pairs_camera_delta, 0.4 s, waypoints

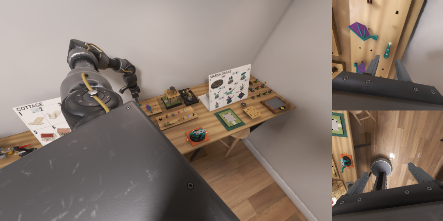R 535 183 248, 0 61 80, 64 61 -47, 110. L -240 -90 900, 0 60 80, -36 -74 56, 44. Base. Head 50 53. Camera 757, 0 -61 -80

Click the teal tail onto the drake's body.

R: position x=+0 y=+0 z=+0 | L: position x=+1 y=+6 z=+7 rotation rx=+0.0 ry=+0.0 rz=+0.1 | base forward=+0 left=+0 turn_left=+0.0
